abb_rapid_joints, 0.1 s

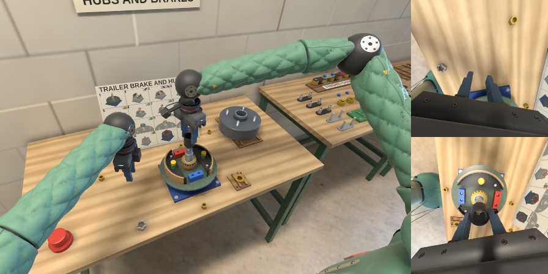R joints 125 3 -109 89 -54 76 -36, 678 240 216, 0 -1 -100, 93 38 0, 38. L joints 122 72 -115 114 101 -91 -72, 663 461 121, 0 0 -100, 93 -38 0, 30. Torso joints 495. Base. Camera 98 456 757, 68 -33 -66, -39 -92 6
T_ROB_R: MoveAbsJ [125.4,2.8,-109.4,89.5,-53.8,76.2,-36.3], vmax, fine, tool0;
T_ROB_R: g_MoveTo 38.3;
T_ROB_L: MoveAbsJ [121.8,72.0,-114.6,113.9,100.5,-91.3,-72.1], vmax, fine, tool0;
T_ROB_L: g_MoveTo 29.7;
Set_torso [495.2];
Set_base [0.0,0.0,0.0];

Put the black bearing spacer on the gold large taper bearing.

T_ROB_R: MoveAbsJ [124.6,2.6,-109.8,90.0,-54.7,75.0,-35.7], vmax, fine, tool0;
T_ROB_R: g_MoveTo 28.3;
T_ROB_L: MoveAbsJ [121.8,72.1,-114.6,113.9,100.5,-91.3,-72.1], vmax, fine, tool0;
Set_base [0.0,0.1,0.0];
